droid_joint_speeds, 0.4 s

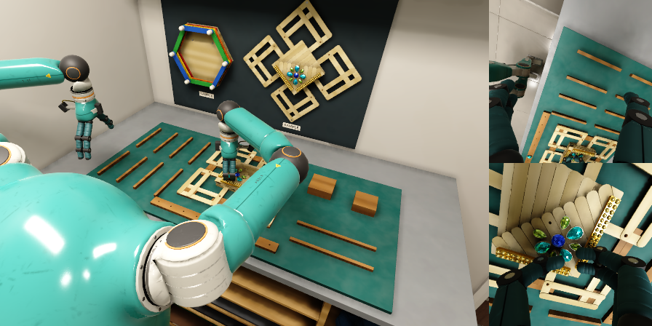R joints 106 36 -70 75 87 -93 -144, 563 -44 852, -4 -3 -100, -91 -42 5, 15, tips 0 -17 130, 12 15 130, -12 16 131. L joints 120 105 -83 125 -71 90 66, 392 338 978, 1 0 -100, 94 33 1, 126, tips 0 88 138, 12 -86 139, -12 -87 139. Torso joints 401. Base. Camera -141 -417 1507, 73 33 -60, 43 -90 2

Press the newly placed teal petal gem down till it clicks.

[0.01, -0.06, -0.01, -0.12, 0.09, -0.13, -0.05, 0.88, 0.000, 0.000, 0.000, 0.000, 0.000, 0.000, 0.000, 0.000, 0.000, 0.00, 0.00, 0.00, 0.00, 0.00, 0.00, 0.00, 0.00, 0.000, 0.000, 0.000, 0.000, 0.000, 0.000, 0.000, 0.000, 0.000, 0.000, 0.000, 0.000, 0.000]
